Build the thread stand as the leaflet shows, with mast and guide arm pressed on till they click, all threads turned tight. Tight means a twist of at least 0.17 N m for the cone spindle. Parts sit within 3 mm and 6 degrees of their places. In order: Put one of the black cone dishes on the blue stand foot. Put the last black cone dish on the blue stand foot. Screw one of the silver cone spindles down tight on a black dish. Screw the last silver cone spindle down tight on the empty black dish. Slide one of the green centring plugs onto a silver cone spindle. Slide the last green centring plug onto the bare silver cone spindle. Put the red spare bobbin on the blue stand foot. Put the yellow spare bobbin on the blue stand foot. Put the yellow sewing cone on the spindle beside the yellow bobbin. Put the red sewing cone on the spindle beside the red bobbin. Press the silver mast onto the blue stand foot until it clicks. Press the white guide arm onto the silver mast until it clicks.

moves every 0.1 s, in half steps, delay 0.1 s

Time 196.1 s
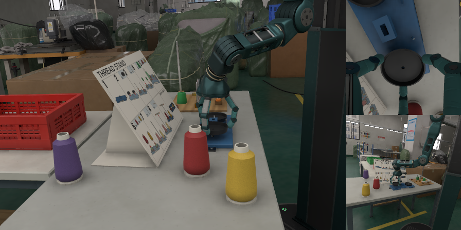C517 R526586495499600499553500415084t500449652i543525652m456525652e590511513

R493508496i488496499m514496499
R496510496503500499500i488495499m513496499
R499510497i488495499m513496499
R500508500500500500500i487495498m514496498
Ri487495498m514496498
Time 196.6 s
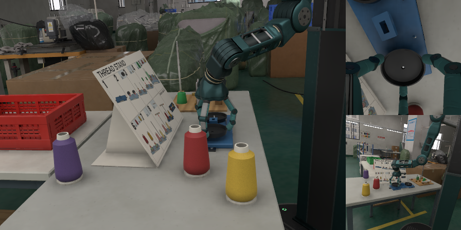C517 R525589494500600501553501415084t500449652i543525653m456525653e588510512

Ri487495498m514496498
Ri488495498m513496498
Ri488495498m513496498
R500504500i488495499m513496499
R500510500i488496499m514496499
R500512500i487495499m514496499
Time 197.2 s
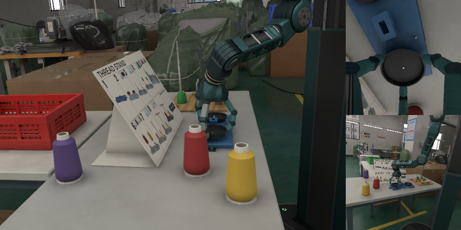C517 R525589494500600501553501415084t500449652i543525652m456525652e588510512

R500512500t500507499i490496499m511497499
Rt500502500i496499500m504499500
Rt500499500i501500500m499500500
Rt500499500i501501500m499501500
Rt500498500i501501500m499501500
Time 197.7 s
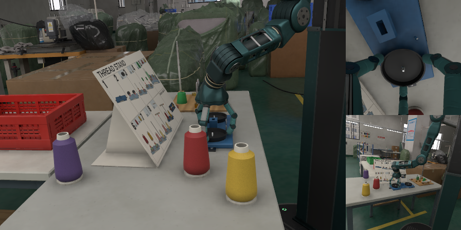C517 R525592494500600501553501415087t500448652i544525653m455526653e587510511

Rt500498500i502501500m498501500
Rt500495500i505503500m496502500
Rt500495500i506503500m495503500
hold
Rm498501500
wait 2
R500484500
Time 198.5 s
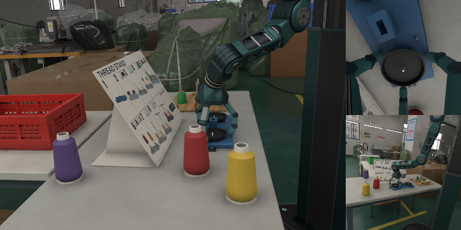C517 R525592494500600501553501415100t500442652i550529653m450529653e587510511

R499468502t500503500i498499500m502499500
R500464513499500506500t500509500i493496500m507496500
R500464531496500512500t500512500i490494500m510494500
R498466557496500521500t500511500i490494500m510494500
R494468580497502528500t500511500i490494500m510494500
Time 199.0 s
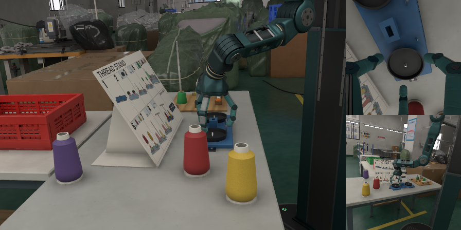C517 R525584497495600499553502415086t500450652i545526653m455526653e592511515

R494472593502502528500t500512500i489494500m510494500
R492476597505500525500t500512500i489494500m511494500
R492480597509500518500t500512500i489494500m511494500
R492480597510502512500t500501500i496498500m505497500
R492482597511502505500t500505499i494496498m506497498
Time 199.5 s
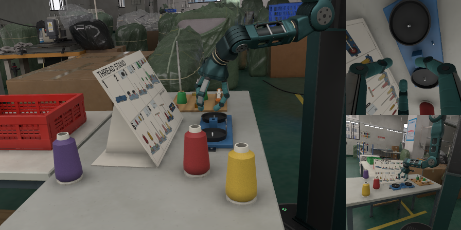C517 R522577522473596501551515415050t500468653i529517653m471517653e609511521

R494482598513502502500t500503500i497498500m502499500
R493480599512502499500t500501500i498499500m502499500
R493480599511502496500t500503499i495497499m506497499
R494482598508502493500t500502500i498499500m503499500
R494482598504502487500t500503499i496498499m503498499
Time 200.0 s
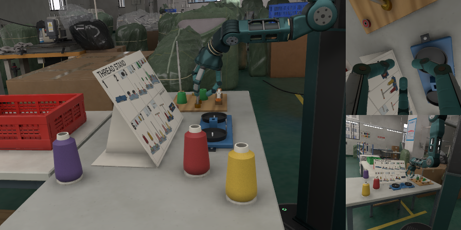C517 R520571549472596510549523416039t500471652i524514652m476514652e609511517

R493480599500502482500t500500501i501500501m499500501
R495480600495500478500t500501500i498499500m502499500
R495482591490500475500t500500501i501501501m499500501
R497484579486500475500
R498488557487500480500
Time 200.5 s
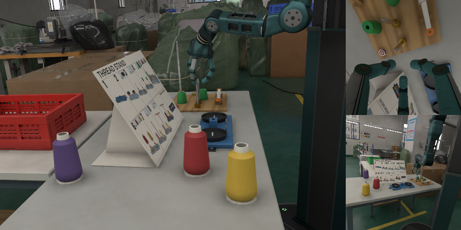C517 R519566576490599507552512415034t500474652i521512652m478512652e592511524

R499494533493500488500
R500498513496500494500
hold
hold
hold
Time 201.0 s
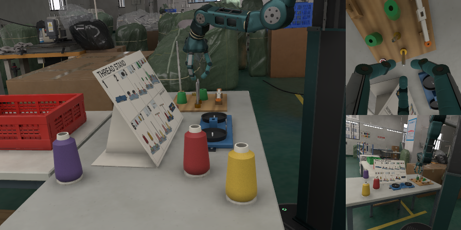C517 R519565584500600500552500415035t500474653i522513653m478513653e582509531

R498514499
R498532499
R499552497
R499566497
R501572498
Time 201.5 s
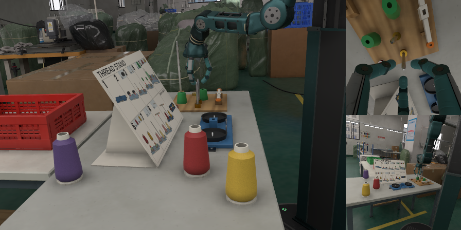C517 R519571584500600500552500415035t500474653i522513653m478513653e582509531

R500574500
R500570500
R500560500
R500544500
R500528500
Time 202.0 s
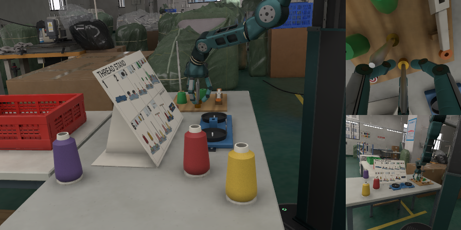C517 R519591584500600500552500415035t500474653i522513653m478513653e578508534

R502514501
hold
hold
R500500500t500503500i497498500m503498500
Rt500506500i495497500m505497500
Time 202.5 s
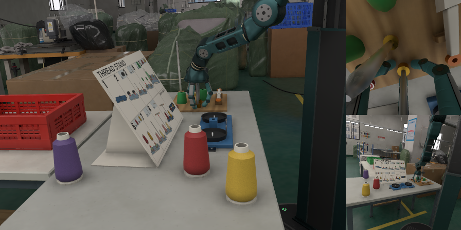C517 R519595584500600500552500415035t500474653i522513653m478513653e577507535

hold
Rt500506500i495497500m505497500
Rt500505500i495497500m505497500
Rt500505498i494496497m506497497
Rt500510495i487492493m513493493
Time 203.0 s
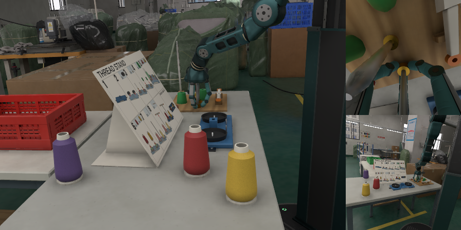C517 R519594584500600500552500415021t500481653i517510653m483510653e577507535

Rt500515492i480489488m519489488
Rt500515492i480489488m519489488
hold
hold
R500490500
R500474500
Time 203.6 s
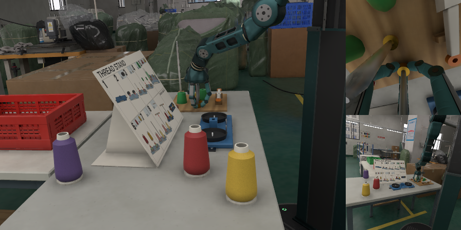C517 R519595584500600500552500415018t500483652i515509652m485509652e577507535

R500464500
R501460498
R500468500
R500486500
hold
